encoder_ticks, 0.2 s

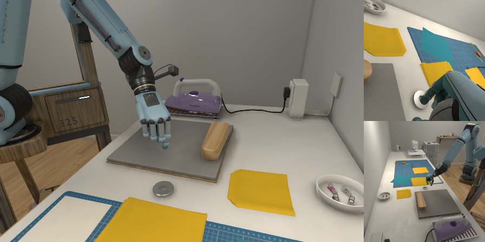R joints -73 17 -10 128 117 -35 -61, 534 322 105, 0 0 -100, 100 -3 0, 14, tips 15 26 125, 15 66 126, 6 44 75, -10 40 66, -22 39 60. Torso joints 524. Camera 1050 135 412, -82 40 -42, 46 89 -5
1220,2243,1939,3506,3380,1652,1355,14,15,26,125,15,66,126,6,44,75,-10,40,66,-22,39,60,524

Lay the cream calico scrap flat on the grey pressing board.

1236,2227,1928,3536,3431,1601,1406,3,15,31,123,16,60,124,6,44,74,-10,40,66,-21,39,59,524
